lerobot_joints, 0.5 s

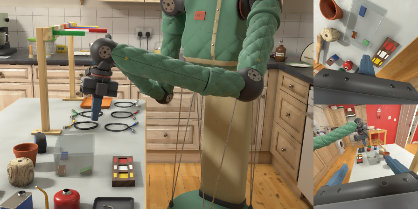R joints -11 11 14 139 -117 60 -41, 578 -243 293, 77 62 -15, 63 -77 11, 110. L joints 55 18 -50 79 45 -97 102, 931 53 190, 18 -4 -98, -84 51 -18, 0. Torso joints 813. Camera 1693 887 529, -77 -59 -26, -61 79 2
{"right_j1.pos": -11.4, "right_j2.pos": 11.4, "right_j3.pos": 13.8, "right_j4.pos": 139.4, "right_j5.pos": -116.5, "right_j6.pos": 59.6, "right_j7.pos": -40.6, "right_grip.pos": 100, "left_j1.pos": 55.2, "left_j2.pos": 17.6, "left_j3.pos": -50.5, "left_j4.pos": 79.2, "left_j5.pos": 44.9, "left_j6.pos": -96.6, "left_j7.pos": 101.8, "left_grip.pos": 0, "t1.pos": 813.5}

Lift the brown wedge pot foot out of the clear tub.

{"right_j1.pos": -11.5, "right_j2.pos": 11.4, "right_j3.pos": 13.8, "right_j4.pos": 139.5, "right_j5.pos": -116.5, "right_j6.pos": 59.6, "right_j7.pos": -40.7, "right_grip.pos": 100, "left_j1.pos": 61.0, "left_j2.pos": 6.2, "left_j3.pos": -63.4, "left_j4.pos": 61.0, "left_j5.pos": 34.3, "left_j6.pos": -93.5, "left_j7.pos": 94.3, "left_grip.pos": 0, "t1.pos": 813.9}
